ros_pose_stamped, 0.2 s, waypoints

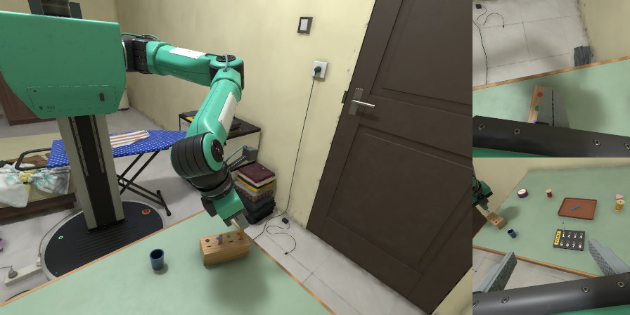R 585 -223 244, 72 45 -53, 52 -86 -3, 110. L 758 261 94, 12 48 -87, 97 -23 1, 0. Camera 1059 7 463, -72 52 -46, 55 83 9
right_pose: {position: {x: 0.5854, y: -0.2235, z: 0.2442}, orientation: {x: -0.845, y: -0.229, z: -0.463, w: 0.141}}
right_gripper: {position: 0.1100}
left_pose: {position: {x: 0.7583, y: 0.2606, z: 0.0939}, orientation: {x: -0.758, y: -0.598, z: -0.205, w: 0.157}}
left_gripper: {position: 0.0000}

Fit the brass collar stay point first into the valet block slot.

right_pose: {position: {x: 0.5853, y: -0.2233, z: 0.2443}, orientation: {x: -0.845, y: -0.229, z: -0.463, w: 0.141}}
left_pose: {position: {x: 0.7583, y: 0.2604, z: 0.0829}, orientation: {x: -0.758, y: -0.599, z: -0.205, w: 0.157}}
left_gripper: {position: 0.0001}
